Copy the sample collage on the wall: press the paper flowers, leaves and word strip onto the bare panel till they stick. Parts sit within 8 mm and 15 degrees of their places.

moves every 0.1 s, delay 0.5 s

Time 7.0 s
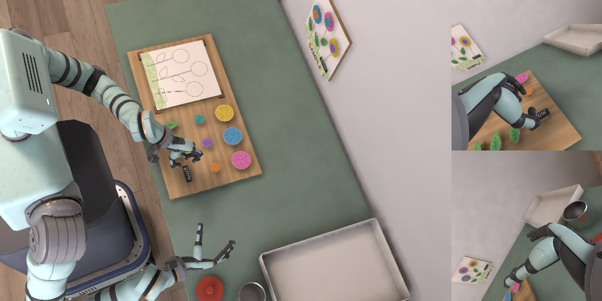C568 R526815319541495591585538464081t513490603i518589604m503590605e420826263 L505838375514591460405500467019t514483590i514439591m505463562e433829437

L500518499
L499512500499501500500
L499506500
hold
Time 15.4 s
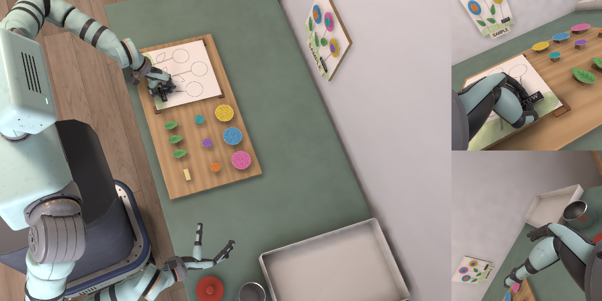C568 R525815319541495591585538464081t513490603i518589604m503590605e420826263 L484859442508590458406493466007t515475590i515448591m505464558e393803484

L501489498513500497500i499494500
L507490500516500496500i500501500
L513494501516500496500i500503500
L513498501513500497500
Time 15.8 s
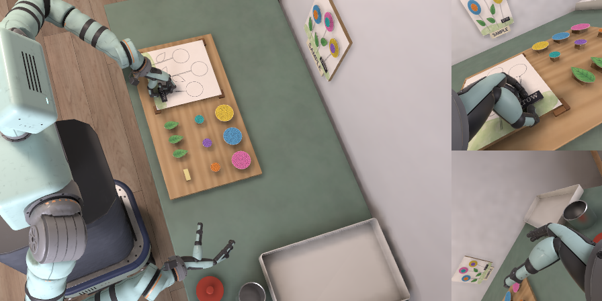C568 R525815319541495591585538464081t513490603i518589604m503590605e420826263 L484859442508591458406493466016t514481590i514442591m505464559e393803484

L509501501509499498500i500502500
L504504501505500499500
L500506501502500499500
L499504500
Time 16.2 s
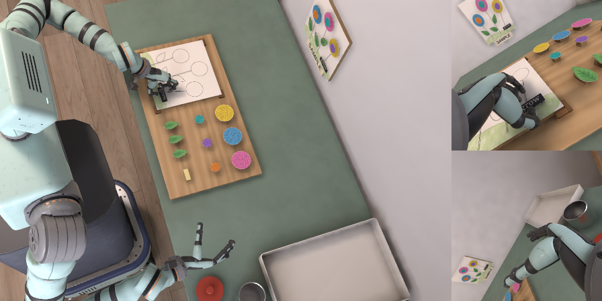C568 R525815319541495591585538464081t513490603i518589604m503590605e420826263 L486856443512597477406503466020t514483590i513436592m505464562e396806482

L499503499t500500501
hold
hold
hold
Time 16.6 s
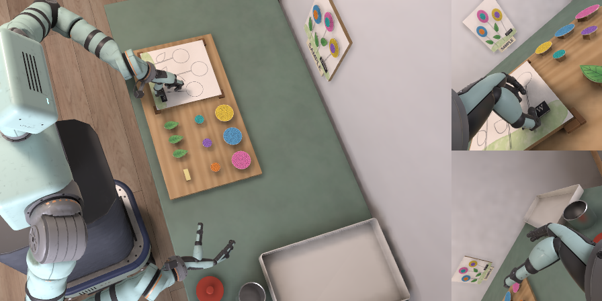C568 R526815319541495591585538464081t513490603i518589604m503590605e420826263 L490858444513598488406509466019t514483590i514439592m505464562e398809480

L500495500t500507503i500496500
L500489500500501500500t500508503
L500488498500505500500t500505501
L499490496500509500500t500501499
